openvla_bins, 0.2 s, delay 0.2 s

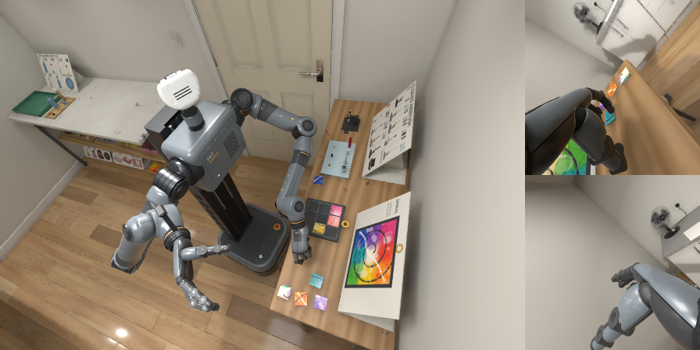R -98 220 559, 96 11 -26, -23 86 -46, 96, tips 17 -13 122, 29 106 123, 6 107 125, -18 107 121. L 179 321 1057, 51 61 61, 24 -78 58, 37, tips 17 -10 113, 27 -83 115, 6 -44 74, -13 -40 66. Base. Camera 1120, -19 -56 -81

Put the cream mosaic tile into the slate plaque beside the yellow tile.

128 128 128 128 128 128 255 128 128 128 128 128 128 128 128 128 128 128 128 110 155 116 127 130 128 96 128 128 128 128 128 128 128 128 128 128 128 128 128 128 128
